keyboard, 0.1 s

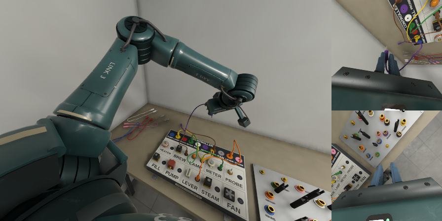R 381 350 9, 23 97 12, 44 0 -90, 22. L 211 285 404, 3 80 60, -97 17 -17, 11. Base. Head 40 34. Camera 537, 0 56 83, 100 0 0

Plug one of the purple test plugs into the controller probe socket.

L> d1 f15 s9 i1 e4 j4 x11
